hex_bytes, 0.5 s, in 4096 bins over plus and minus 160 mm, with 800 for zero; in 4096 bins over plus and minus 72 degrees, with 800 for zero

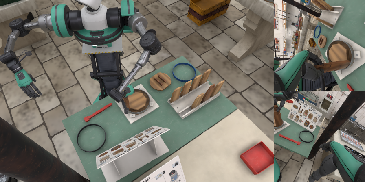R -629 988 680, 15 99 8, 48 0 -88, 96, tips 15 -12 123, 21 106 124, 4 106 125, -13 107 122, -28 104 102. L -108 1085 685, -33 85 41, -84 -7 -54, 6, tips 15 -36 124, 23 -57 125, 6 -57 125, -10 -43 55, -22 -42 51. Base. Camera 1287, -3 84 54, 100 3 0

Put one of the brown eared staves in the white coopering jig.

8008008008008008000008008008008008008008008008008008008008008008008477FC875800800800FFF800800800800800800800800800800800800800800800800800800
